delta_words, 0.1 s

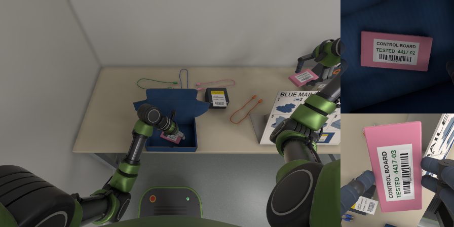R 567 453 466, 8 99 9, 40 5 -91, 51, tips 0 -34 145, 12 34 146, -12 35 146. L 4 710 324, 10 97 22, 91 1 -42, 117, tips 0 67 145, 12 -67 147, -12 -66 147. Base. Head 0 58. Camera 1576, 0 85 53, 100 0 0

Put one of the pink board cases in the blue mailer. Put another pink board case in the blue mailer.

R left 66 down 16 near 62 tipaway 9 ccw 8 close 15t500510498i500490498m500492499 L left 19 up 31 near 3 tipaway 2 ccw 3 close 5t500496500i500503500m500503500 B500500500 E499500
